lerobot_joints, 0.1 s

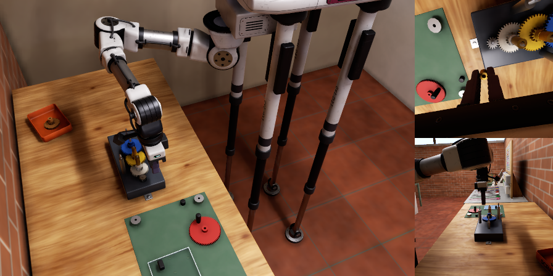R joints 18 100 -88 122 100 -86 97, 537 285 966, 0 1 -100, 12 -99 -1, 13. Torso joints 659. Base. Camera 592 1016 1850, -20 -66 -73, -96 28 1
{"j1.pos": 17.9, "j2.pos": 100.4, "j3.pos": -87.8, "j4.pos": 121.8, "j5.pos": 99.6, "j6.pos": -85.9, "j7.pos": 97.0, "grip.pos": 12, "t1.pos": 659.2, "forward.pos": 0.0, "left.pos": 0.0, "turn_left.pos": 0.0}

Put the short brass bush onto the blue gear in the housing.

{"j1.pos": 26.2, "j2.pos": 101.2, "j3.pos": -83.7, "j4.pos": 124.1, "j5.pos": 102.6, "j6.pos": -88.6, "j7.pos": 91.6, "grip.pos": 0, "t1.pos": 658.8, "forward.pos": 0.0, "left.pos": 0.0, "turn_left.pos": 0.0}
